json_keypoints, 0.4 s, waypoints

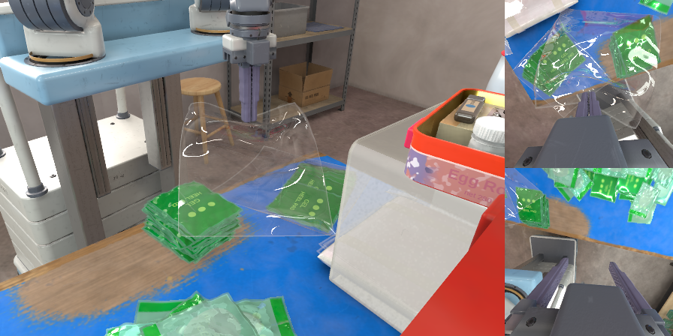R 451 -416 322, 0 0 -100, 0 -100 0, 80. L 548 2 176, 0 0 -100, -36 -93 0, 2. Camera 984 -477 433, -58 65 -49, 74 67 1
{"right": {"points": [450.8, -415.6, 441.8, 450.8, -365.7, 321.8, 450.7, -465.7, 321.8]}, "left": {"points": [547.7, 1.9, 295.6, 544.1, -7.8, 175.5, 551.9, 12.3, 175.6]}}

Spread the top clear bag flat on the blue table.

{"right": {"points": [450.7, -415.7, 441.9, 450.7, -365.7, 321.9, 450.6, -465.7, 321.9]}, "left": {"points": [544.4, -72.5, 295.1, 538.2, -79.6, 175.1, 551.3, -64.5, 175.1]}}
